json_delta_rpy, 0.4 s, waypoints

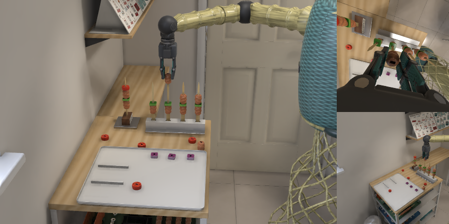R 773 -192 289, -1 1 -100, -99 -15 0, 31. Base. Camera 287 1757 1049, 22 -88 -43, -97 -24 0

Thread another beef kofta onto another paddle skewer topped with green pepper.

{"arm": {"position": {"x": 0.4, "y": -0.6, "z": -52.0}, "rotation": {"roll": -0.1, "pitch": -0.1, "yaw": 0.0}, "grip": 0.21}, "base": {"forward": 0.1, "left": 0.0, "turn_left": 0.0}}
